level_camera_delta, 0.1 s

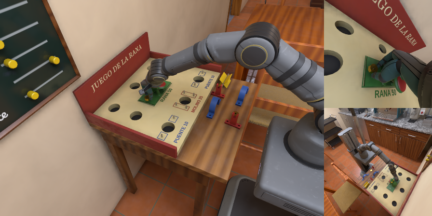R -103 577 654, 1 100 0, -53 1 85, 5, tips 10 28 104, 13 54 104, 6 37 53. Base. Camera 623, -5 70 71, 100 8 0

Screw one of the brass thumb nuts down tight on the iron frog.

R497499497500509501495t510527487i505476489m500500500 B500500500
